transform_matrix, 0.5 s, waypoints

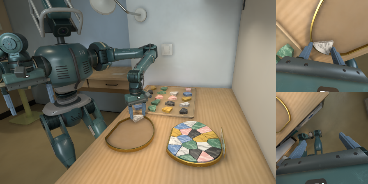R 340 -257 229, 0 0 -100, 0 -100 0, 110. L 412 165 32, -1 0 -100, -31 -95 0, 61. Base. Camera 980 -355 444, -68 64 -35, 70 71 -7
right matrix: 1.000 0.000 -0.001 0.340 0.000 -1.000 0.000 -0.257 -0.001 0.000 -1.000 0.229; gripper: 0.110
left matrix: 0.949 -0.314 -0.008 0.412 -0.314 -0.950 0.001 0.165 -0.008 0.002 -1.000 0.032; gripper: 0.061
base: 0.000 0.000 0.000

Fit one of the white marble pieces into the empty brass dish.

left matrix: 0.947 -0.322 0.000 0.411 -0.322 -0.947 -0.004 0.166 0.002 0.003 -1.000 0.030; gripper: 0.076
